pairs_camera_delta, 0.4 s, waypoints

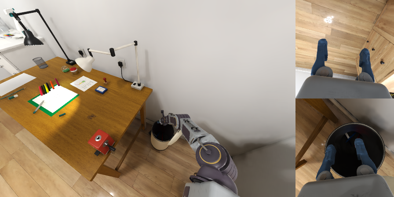R 132 231 1001, -21 28 94, 89 -35 30, 43. L -251 363 203, 0 62 79, 90 35 -27, 72. Base. Head -60 49. Camera 1367, 0 -66 -75

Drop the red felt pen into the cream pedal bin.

R: position x=-43 y=-55 z=-68 rotation rx=+0.3 ry=-3.9 rz=-3.8 grip=+21 | L: position x=+0 y=+0 z=+0 | base forward=+0 left=+0 turn_left=+0.0
